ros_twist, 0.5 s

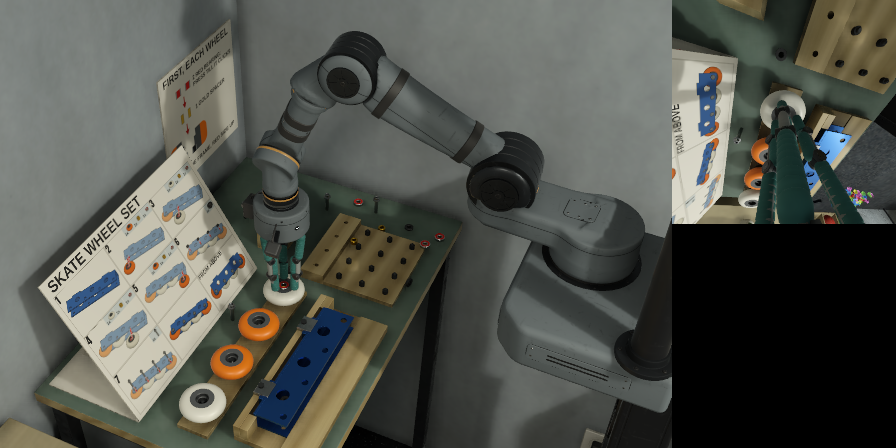R 594 38 63, -1 0 -100, -49 -87 0, 27. Base. Camera -27 1135 1304, 32 -68 -66, -90 -43 1

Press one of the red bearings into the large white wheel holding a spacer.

twist: {linear: {x: 0.001, y: 0.000, z: 0.009}, angular: {x: 0.00, y: 0.00, z: 0.00}}
gripper: {position: 0.011}
cmd_vel: {linear: {x: 0.000, y: 0.000}, angular: {z: 0.000}}
